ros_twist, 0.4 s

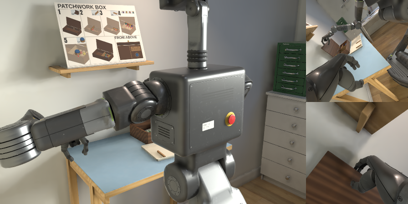R 676 -259 251, 72 4 -70, 69 3 72, 34, tips 15 22 124, 24 71 125, 6 71 125, -10 40 66, -22 39 60. L 342 301 132, 1 -24 -97, -3 97 -24, 40, tips 15 -19 124, 24 -74 125, 6 -75 125, -10 -40 66, -21 -39 59. Base. Camera -631 630 604, 79 -56 -26, -59 -81 -2

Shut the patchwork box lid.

right_twist: {linear: {x: -0.001, y: 0.000, z: -0.015}, angular: {x: 0.00, y: 0.00, z: 0.00}}
right_gripper: {position: 0.034}
right_thumb: {thumb_x: 0.000, thumb_y: 0.000, thumb_z: 0.000}
right_index: {index_x: 0.000, index_y: 0.000, index_z: 0.000}
right_middle: {middle_x: 0.000, middle_y: 0.000, middle_z: 0.000}
right_ring: {ring_x: 0.000, ring_y: 0.000, ring_z: 0.000}
right_little: {little_x: 0.000, little_y: 0.000, little_z: 0.000}
left_twist: {linear: {x: 0.000, y: 0.000, z: 0.000}, angular: {x: 0.00, y: 0.00, z: 0.00}}
left_gripper: {position: 0.040}
left_thumb: {thumb_x: 0.000, thumb_y: 0.000, thumb_z: 0.000}
left_index: {index_x: 0.000, index_y: 0.000, index_z: 0.000}
left_middle: {middle_x: 0.000, middle_y: 0.000, middle_z: 0.000}
left_ring: {ring_x: 0.000, ring_y: 0.000, ring_z: 0.000}
left_little: {little_x: 0.000, little_y: 0.000, little_z: 0.000}
cmd_vel: {linear: {x: 0.000, y: 0.000}, angular: {z: 0.000}}
